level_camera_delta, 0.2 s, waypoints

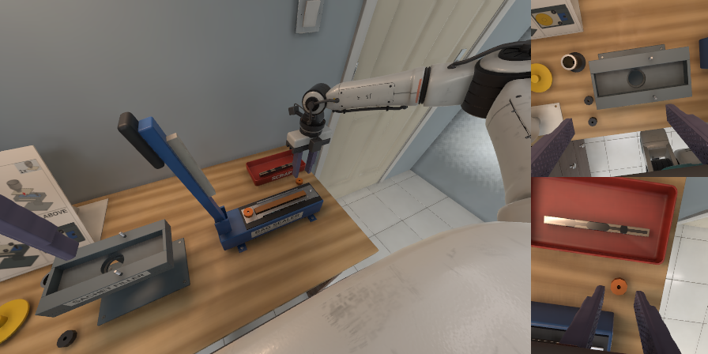R 130 451 447, 0 100 0, 92 0 40, 42. L -338 245 66, 0 100 0, 91 0 41, 128. Base. Head -24 47. Camera 517, 0 73 68, 100 0 0

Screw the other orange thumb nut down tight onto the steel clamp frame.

R500500499500500500500 L500500500 B500500500 E499499
